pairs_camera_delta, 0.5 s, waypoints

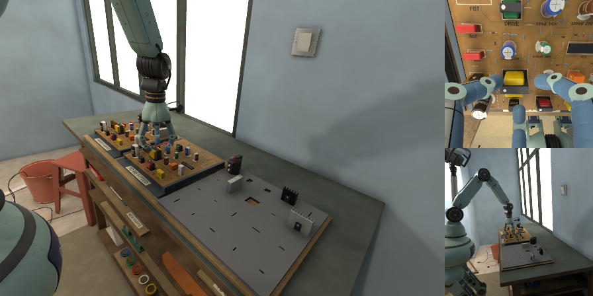R -217 -11 711, -9 90 43, 29 44 -85, 46, tips 0 -31 147, 27 15 146, -26 16 146. Base. Camera 1197, 9 -90 -42

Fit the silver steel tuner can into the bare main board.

position x=+159 y=+35 z=-73 rotation rx=+4.1 ry=-16.7 rz=-5.4 grip=+1 thumb thumb_x=+0 thumb_y=+0 thumb_z=+0 index index_x=+0 index_y=+0 index_z=+0 | base forward=+0 left=+0 turn_left=+0.0
